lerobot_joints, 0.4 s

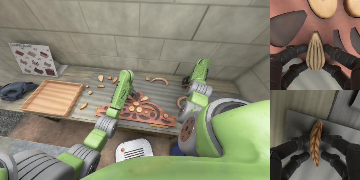R joints 44 43 25 21 146 108 -76, 510 -607 32, 1 0 -100, -100 5 -1, 19, tips 18 -17 147, 18 18 147, -18 18 147, -18 -18 147. L joints -31 10 39 61 124 142 100, 496 -48 48, 1 0 -100, -58 82 0, 24, tips 19 21 146, 18 -20 146, -18 -19 146, -18 21 146. Torso joints 709. Base. Camera 103 -18 724, 55 -12 -83, -21 -98 0
{"right_j1.pos": 43.7, "right_j2.pos": 43.4, "right_j3.pos": 25.3, "right_j4.pos": 20.8, "right_j5.pos": 145.7, "right_j6.pos": 108.3, "right_j7.pos": -75.8, "right_grip.pos": 15, "right_thumb_x.pos": 18.5, "right_thumb_y.pos": -17.0, "right_thumb_z.pos": 147.0, "right_index_x.pos": 18.4, "right_index_y.pos": 17.9, "right_index_z.pos": 146.8, "right_middle_x.pos": -18.4, "right_middle_y.pos": 18.1, "right_middle_z.pos": 146.7, "right_ring_x.pos": -18.4, "right_ring_y.pos": -18.3, "right_ring_z.pos": 146.6, "left_j1.pos": -30.6, "left_j2.pos": 10.1, "left_j3.pos": 39.1, "left_j4.pos": 61.4, "left_j5.pos": 124.1, "left_j6.pos": 142.3, "left_j7.pos": 100.1, "left_grip.pos": 19, "left_thumb_x.pos": 19.3, "left_thumb_y.pos": 20.5, "left_thumb_z.pos": 145.9, "left_index_x.pos": 18.4, "left_index_y.pos": -19.9, "left_index_z.pos": 145.9, "left_middle_x.pos": -18.4, "left_middle_y.pos": -19.2, "left_middle_z.pos": 146.1, "left_ring_x.pos": -18.4, "left_ring_y.pos": 20.8, "left_ring_z.pos": 146.0, "t1.pos": 709.0, "forward.pos": 0.0, "left.pos": 0.0, "turn_left.pos": 0.0}

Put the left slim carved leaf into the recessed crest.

{"right_j1.pos": 43.7, "right_j2.pos": 43.4, "right_j3.pos": 25.2, "right_j4.pos": 20.8, "right_j5.pos": 145.7, "right_j6.pos": 108.2, "right_j7.pos": -75.7, "right_grip.pos": 1, "right_thumb_x.pos": 18.5, "right_thumb_y.pos": -14.7, "right_thumb_z.pos": 146.3, "right_index_x.pos": 18.4, "right_index_y.pos": 15.9, "right_index_z.pos": 146.2, "right_middle_x.pos": -18.4, "right_middle_y.pos": 10.7, "right_middle_z.pos": 146.8, "right_ring_x.pos": -18.4, "right_ring_y.pos": -10.8, "right_ring_z.pos": 146.6, "left_j1.pos": -30.6, "left_j2.pos": 10.0, "left_j3.pos": 38.9, "left_j4.pos": 61.6, "left_j5.pos": 124.3, "left_j6.pos": 142.1, "left_j7.pos": 100.3, "left_grip.pos": 25, "left_thumb_x.pos": 19.2, "left_thumb_y.pos": 24.8, "left_thumb_z.pos": 145.8, "left_index_x.pos": 18.4, "left_index_y.pos": -24.5, "left_index_z.pos": 145.8, "left_middle_x.pos": -18.4, "left_middle_y.pos": -23.8, "left_middle_z.pos": 146.0, "left_ring_x.pos": -18.4, "left_ring_y.pos": 25.1, "left_ring_z.pos": 145.8, "t1.pos": 708.8, "forward.pos": 0.0, "left.pos": 0.2, "turn_left.pos": 0.0}
